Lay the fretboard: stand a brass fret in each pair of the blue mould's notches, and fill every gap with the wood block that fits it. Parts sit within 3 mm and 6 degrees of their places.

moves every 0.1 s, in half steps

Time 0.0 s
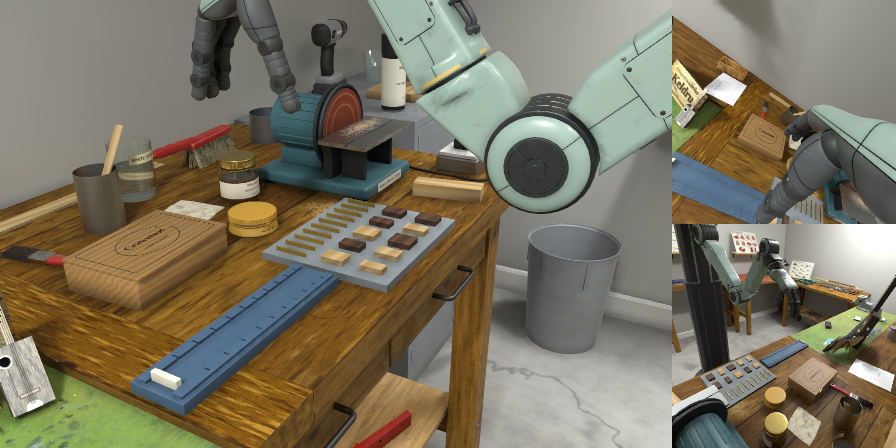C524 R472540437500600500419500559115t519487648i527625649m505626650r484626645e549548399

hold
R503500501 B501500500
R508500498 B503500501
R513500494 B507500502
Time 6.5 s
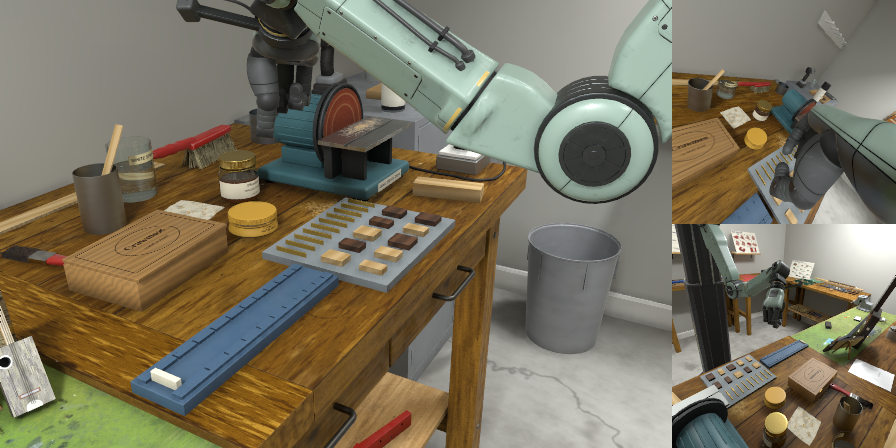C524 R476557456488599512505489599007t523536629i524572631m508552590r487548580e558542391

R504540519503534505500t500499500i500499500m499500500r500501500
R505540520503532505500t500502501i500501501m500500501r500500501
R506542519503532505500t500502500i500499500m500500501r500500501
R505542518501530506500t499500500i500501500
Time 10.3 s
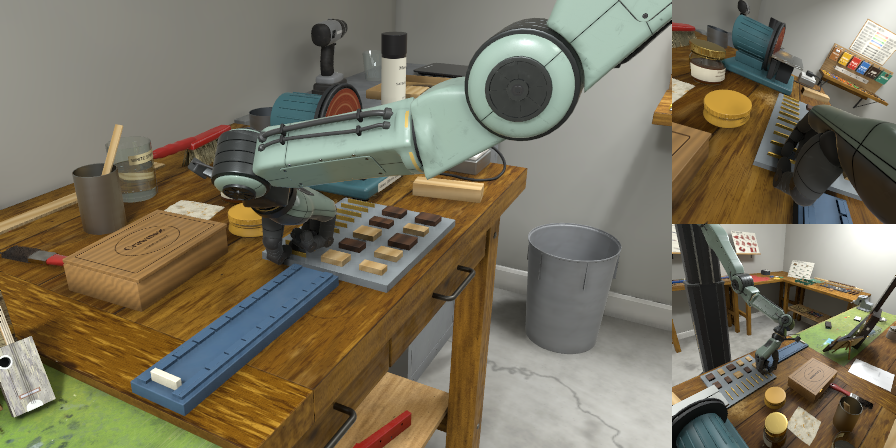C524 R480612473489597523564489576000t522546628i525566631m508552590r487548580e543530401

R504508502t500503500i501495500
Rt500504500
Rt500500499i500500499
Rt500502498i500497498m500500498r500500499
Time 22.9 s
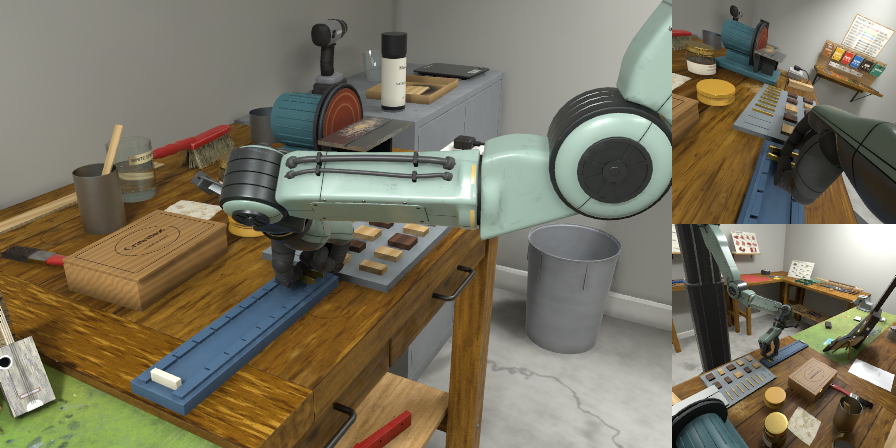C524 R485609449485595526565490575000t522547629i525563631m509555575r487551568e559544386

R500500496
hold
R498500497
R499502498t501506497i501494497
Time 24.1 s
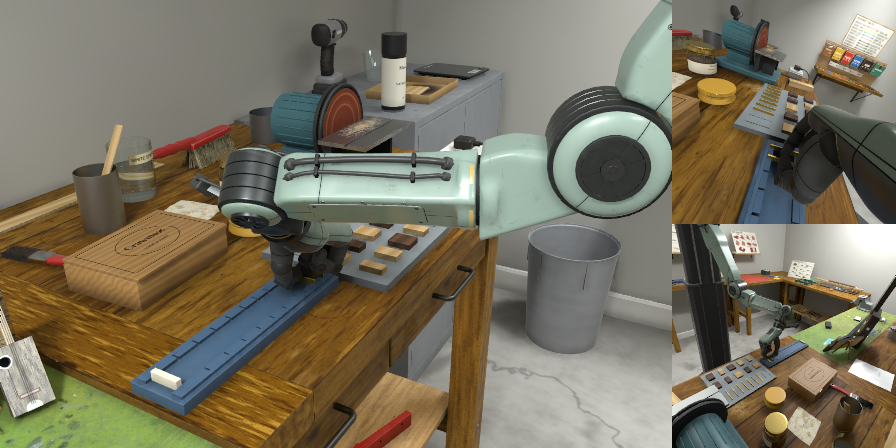C524 R485609449485595526565490575000t522548629i525563631m509555575r487551568e558544386

Rt500501499i500499499
R499502498t500499500i500501500
R498500497
R498498497t500498500i500501500
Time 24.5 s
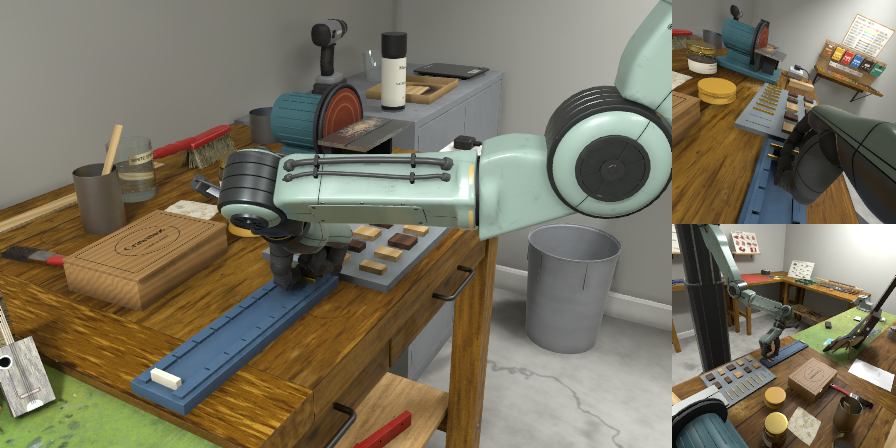C524 R484609448485595526565490575000t522547629i525565631m509555575r487551568e558544385

R498496497t500498500i500501500
R498494497t500497500i499503500
R499488498t500494500i499508499m500499504r500499503
R499482503t500496500m500499507r500498507
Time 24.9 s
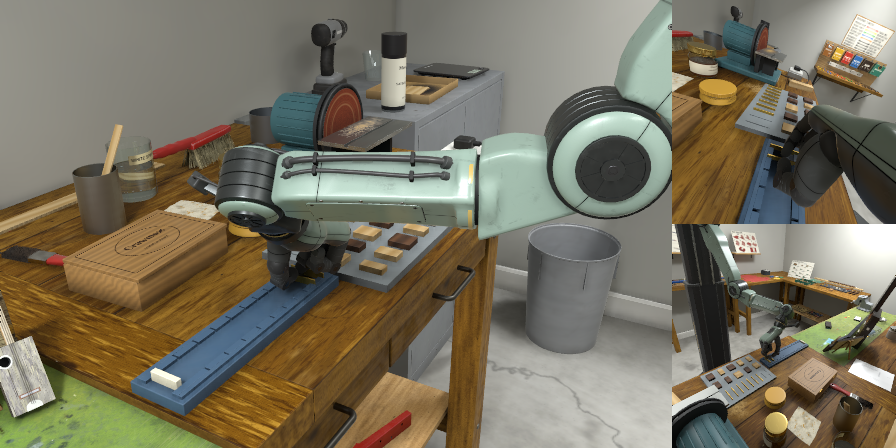C524 R484608448484595526565490575000t522543629i524569631m509554576r487551568e558544385

R503478517i500504499m500500507r500497508
R504478535499500498500i500499500m499500507r500499507
R505488553498500497500i500499500m499499506r500499505
R504496567498500497500m500499505r500500503
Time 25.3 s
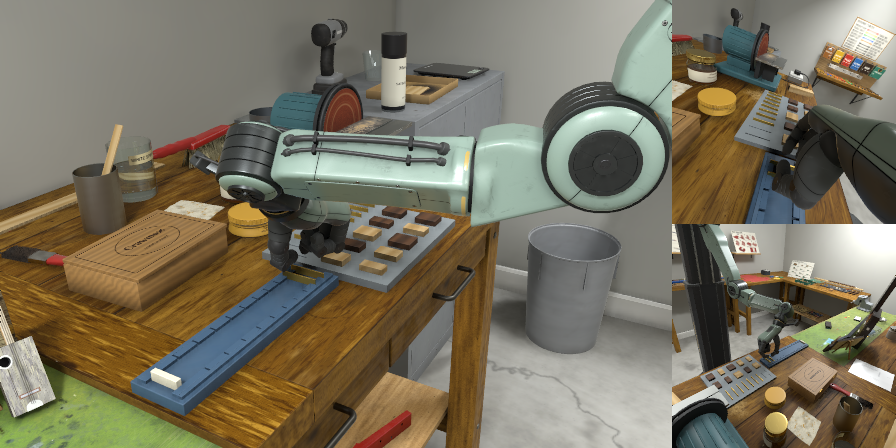C524 R484604453485596526565490575003t522541629i524572630m508553585r487549577e557543388

R505500573497500495500m500499504
R505498573497500495500m500500502
R507498572497500495500
R508500569498500497500
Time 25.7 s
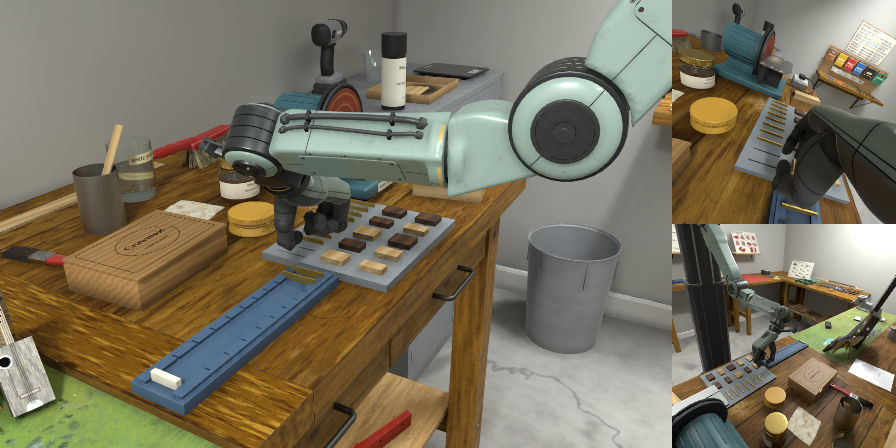C524 R486604469489597523565489575002t522541629i524572630m508552589r487548579e552538397

R506506566499500498500
R505512557499500498500
R504516535
R501520511
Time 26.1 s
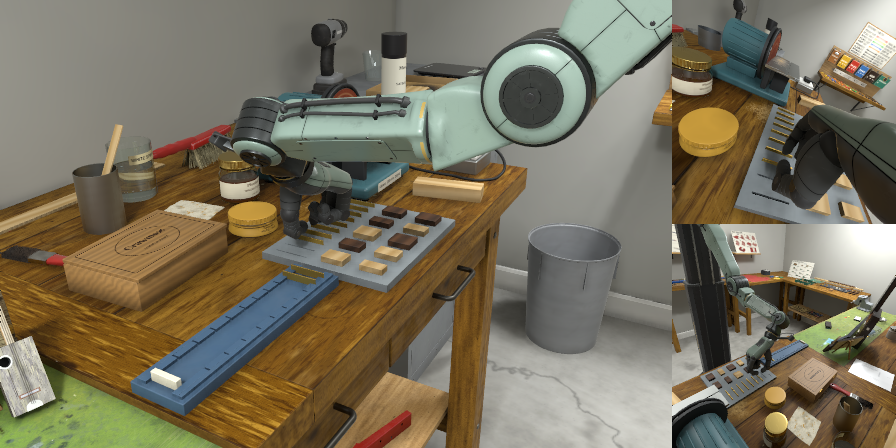C524 R487606483491597521565489576002t522541629i524572631m508552589r487548579e548533404

R500516500
R501508497
hold
hold
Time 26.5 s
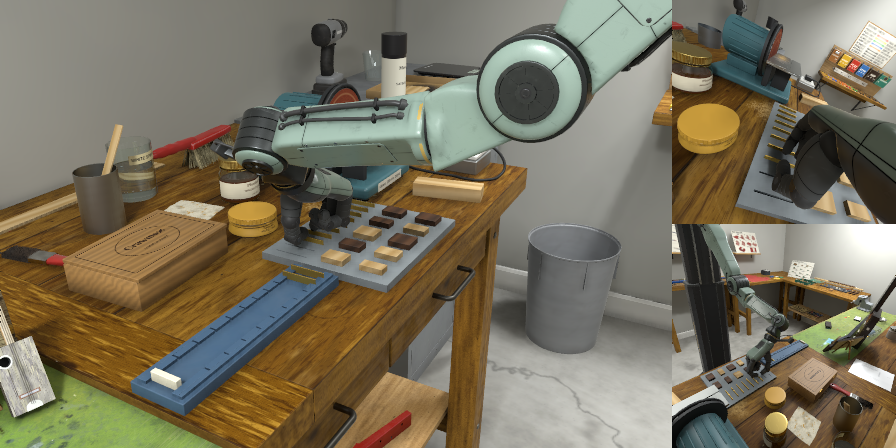C524 R487609483491597522565489576002t522541629i524572631m508552589r487549579e548532405

hold
R497510499
R497518499
R500518500
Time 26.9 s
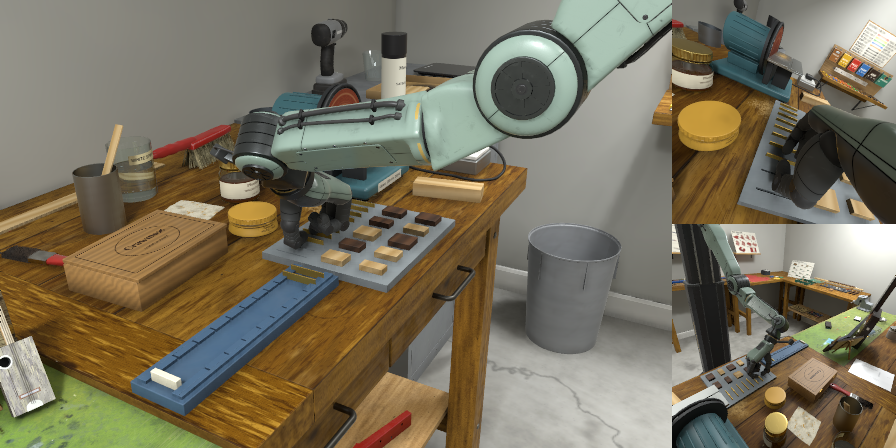C524 R487611483491597522565489576002t522541629i524572631m508552589r487549579e546531405

R500516500
R500510500
Rt500500501i500499500
R503510501499500498500t500503501i500496500
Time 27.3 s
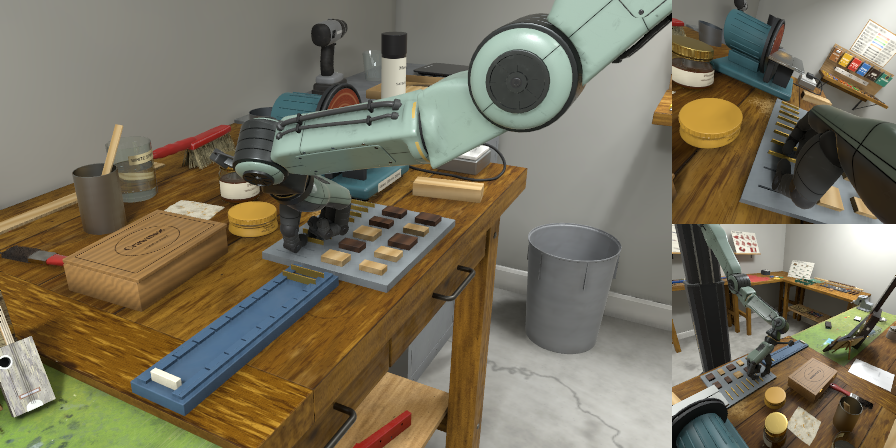C524 R487612483491597522565489576001t522542628i524572630m508552589r487549579e545530406

R504510502
R505508504t500503501i500496500
R505508504t500502501i501496500
Rt500502501i501496501
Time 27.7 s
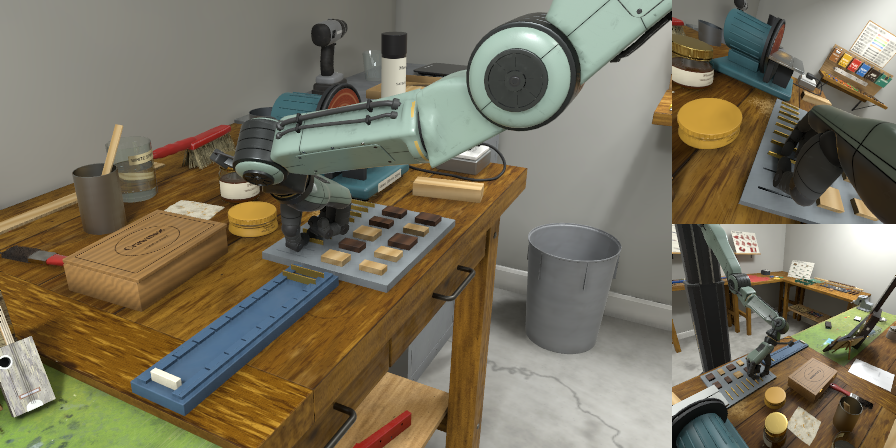C524 R487612483491597522565489576000t522545628i525568630m508552589r487548579e545530406

Rt500503501i501496501
Rt500503500i500496500
Rt500499500i499500500
Rt500502498i500497498m500500499r500500499
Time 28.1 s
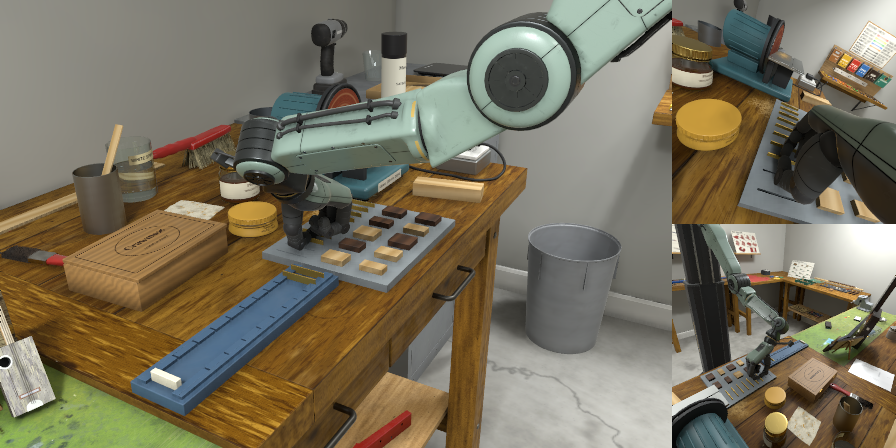C524 R487612484491597522565488575000t522548629i525565631m508552589r487548579e545530406

R502508499m500500497r500500498
R502500499m500500496r500500497
R502494499i501497499r500500497
R503486498t501503498i501496498m500500497r500501497
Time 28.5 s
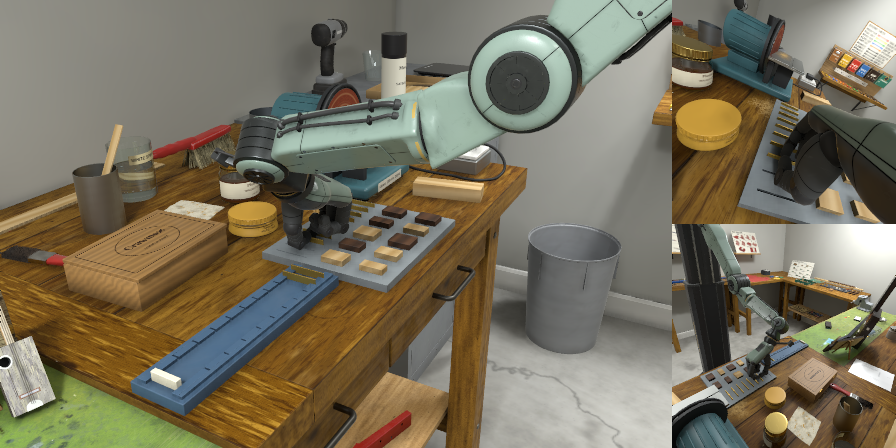C524 R487612484492597522565489576000t522548628i525564630m508553586r487549576e546531406

R502478496t501504498m500500497r500501497
R501468490m500500496r500500497
R498462480m500500496r500500497
R493474451i501496497m500500496r500501497
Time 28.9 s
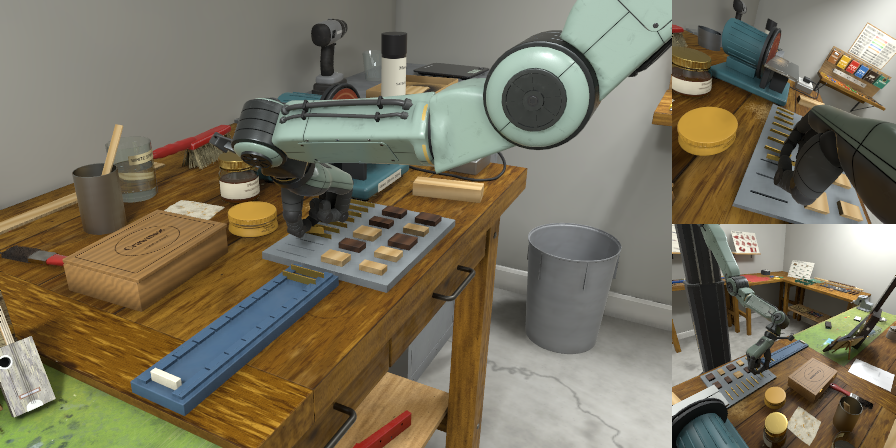C524 R487605481491597522564489576000t522548628i525564630m508553581r487549572e549534403

R488488422t501505498i501494497m500500496r500501497
R487498408t501507497m500501497r500501497
R486500407i501493496m500501498
R486502407t501509496i501492495r500501498
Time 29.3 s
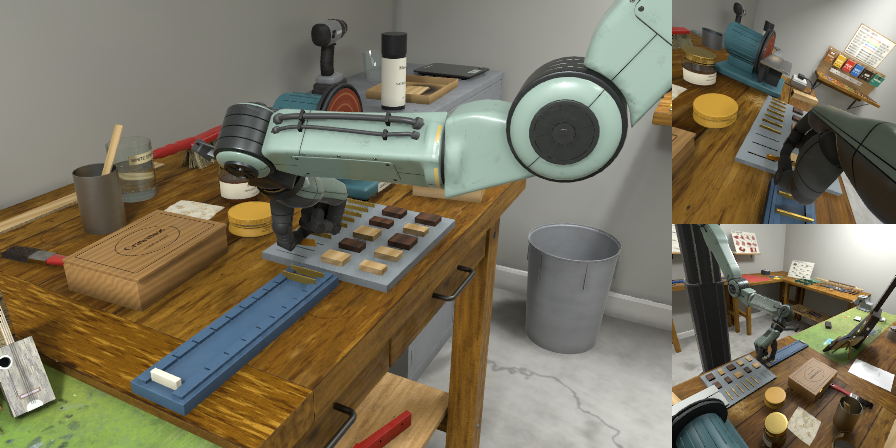C524 R484603463491597522565489576000t522548628i526564631m508554577r487551569e552539393

R486504411i501491495
R488506422t502510495
R491510436i502490494
R495516464t502511494
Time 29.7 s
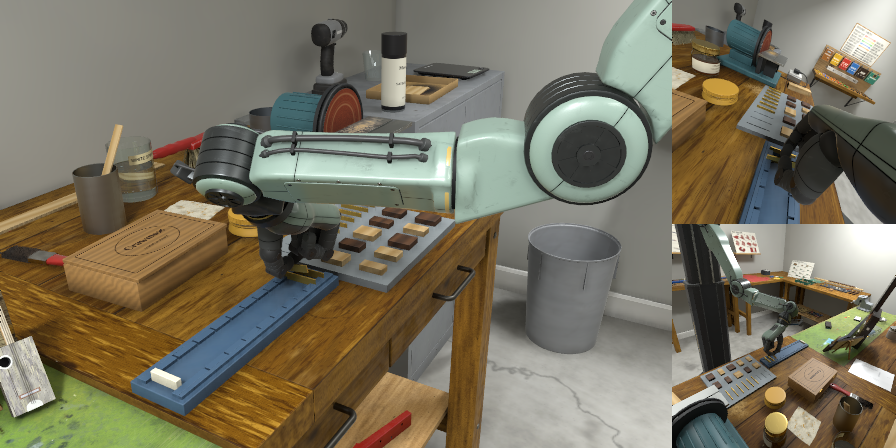C524 R482604445491597522565489575000t522548628i525564631m508554576r487551567e553541386

R498520488t502509495m500500499
R499514498498498501500t502508496i502492495
R500508500t501505498i501495497
R500504500
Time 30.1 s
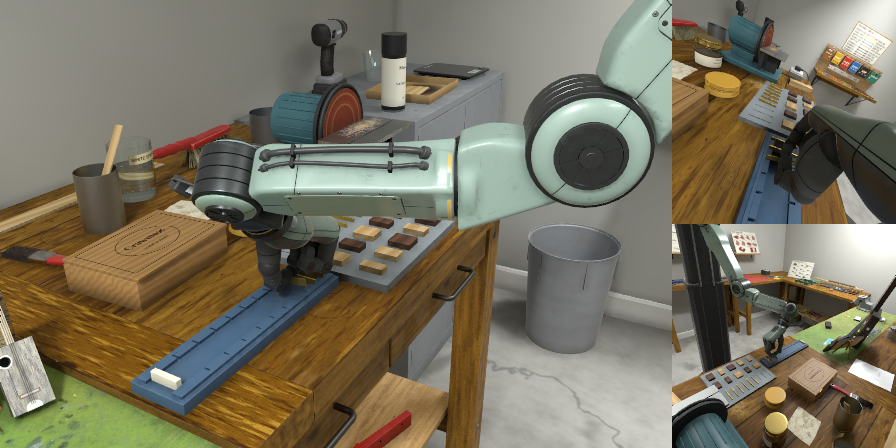C524 R482607444491597522564489576000t522548628i525564631m508554576r487551567e553541385

hold
hold
hold
hold
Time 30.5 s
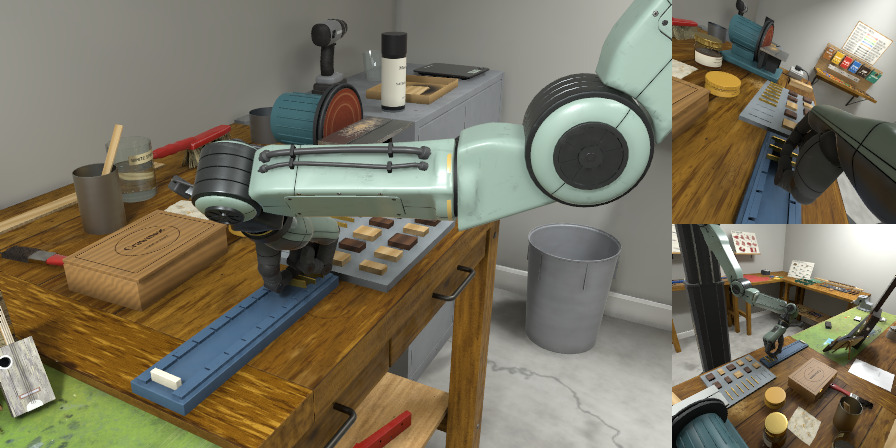C524 R482608444491597521564489576000t522548629i525564631m508554576r487551567e553541385

R499502498503500505500
R498504497508500509500
R499506498507500508500
R500506500t501506497
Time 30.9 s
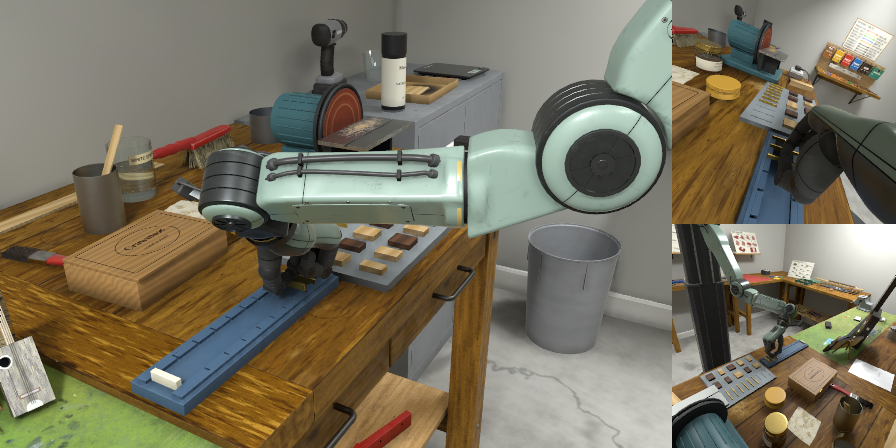C524 R481608443486596525564489576000t522548629i525564631m508554576r487551567e555542384

R501504502t501505497
R502502503
R502502503t501506497i501494497
R502500503t501505497i501495497
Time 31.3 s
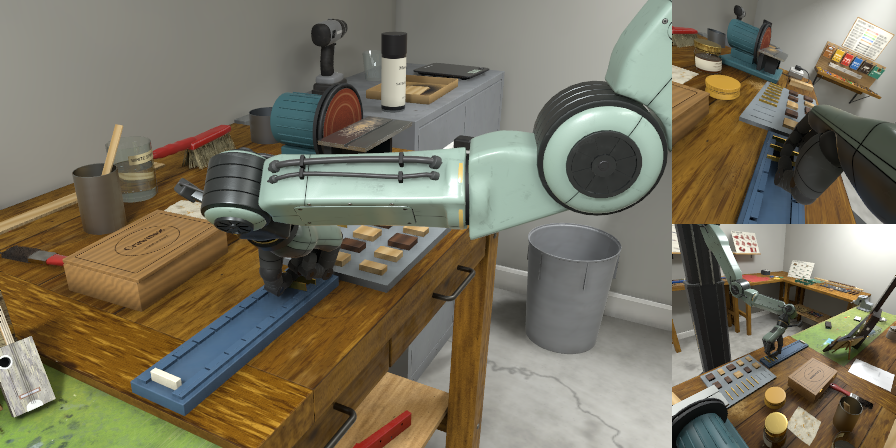C524 R482609444486596525565489576000t522548629i525564631m508554576r487551567e555542384

R504500500
R505500497
hold
R502502496t501506497i501494497
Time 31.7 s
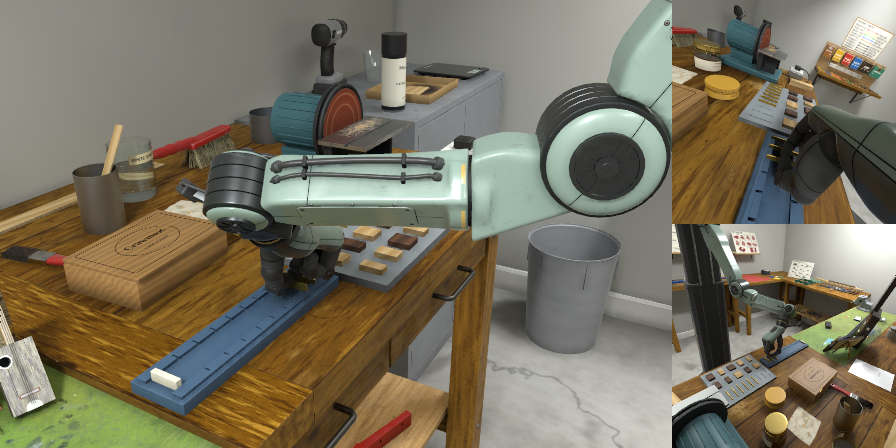C524 R482609444486596525565490576000t522548629i525564631m508554576r487551567e556543384

R500502496t501508496i501493496
R500500496i502492496
R499500498t502510495i502491495
R498502501t502510494i502490493
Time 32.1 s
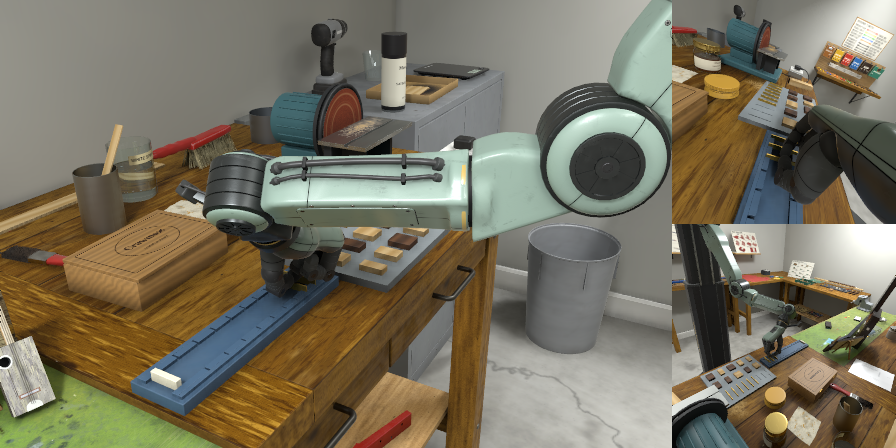C524 R482609443486596525564489576000t523548629i526564631m508554576r487551567e556543384

Rt501507496i501493495
Rt501504498i501495497
R498500501
hold
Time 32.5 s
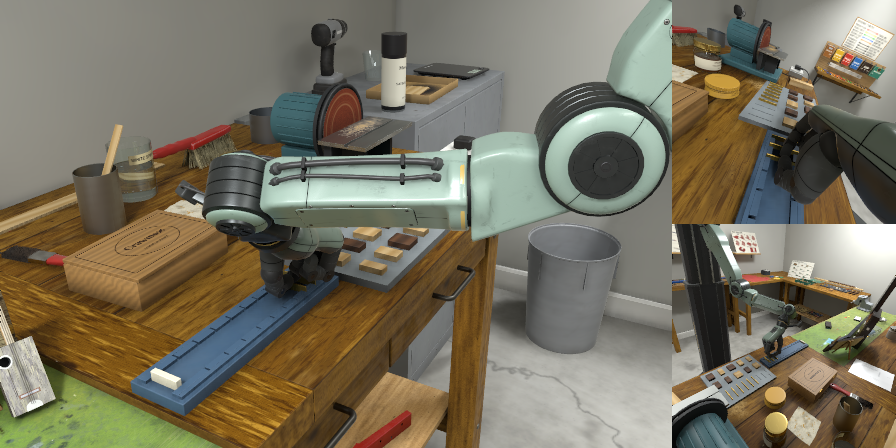C524 R482609443486596525565489576000t522548628i526564631m508554576r487551567e555542384

hold
R498502501
R498504501t501503498i500496497
Rt500501499i500499499
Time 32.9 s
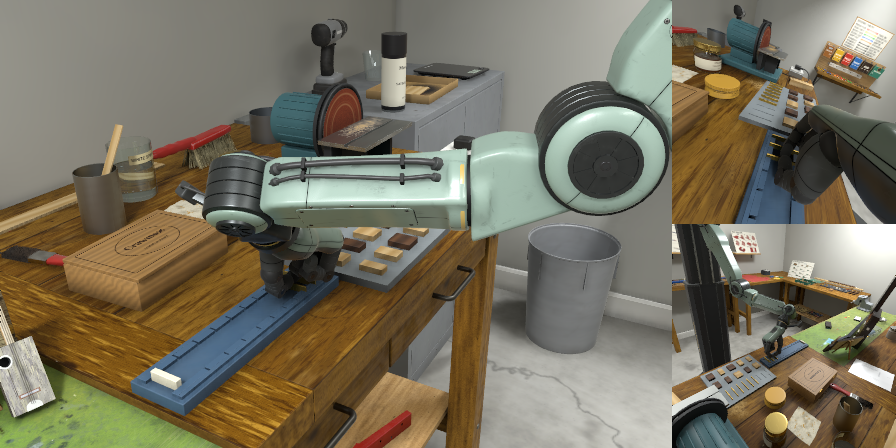C524 R482609444486596525565489576000t522548628i525564631m508554576r487551567e555542384

R497502499t500499500i501500500
R498502497i500501500
R498500497t500498500i500501500
R498498497i500501500
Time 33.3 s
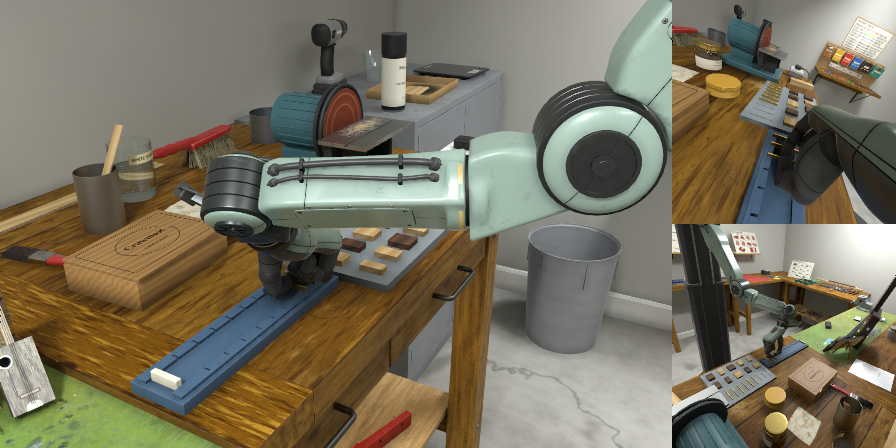C524 R481610443486596525565489576000t522547628i525566631m508554576r487551567e555542384

R498494497t500496500i500503500
R499486498t500494500i499507499m500499504r500499503
R501480502m500499507r500497507
R504478516i499503500m500500507r500497508
